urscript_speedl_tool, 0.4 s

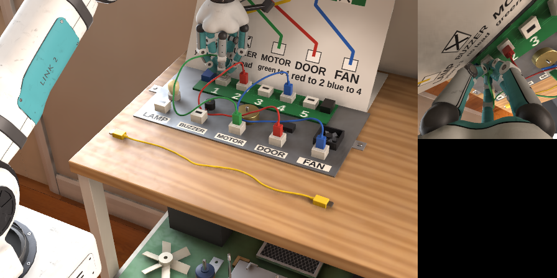R -1 707 1148, -3 100 -4, -59 -5 -81, 10, tips 0 -8 147, 16 -4 150, 7 13 148, -8 14 149, -20 -7 154. Base. Camera 1583, -3 62 78, 100 4 0

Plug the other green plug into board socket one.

speedl(in_tool([0.000, 0.000, 0.010, 0.00, 0.00, 0.00]), a=5)
rq_move(255)
set_thumb([0.000, 0.000, 0.000])
set_index([0.000, 0.000, 0.000])
set_middle([0.000, 0.000, 0.000])
set_ring([0.000, 0.000, 0.000])
set_little([0.000, 0.000, 0.000])
set_base([0.000, 0.000, 0.000])
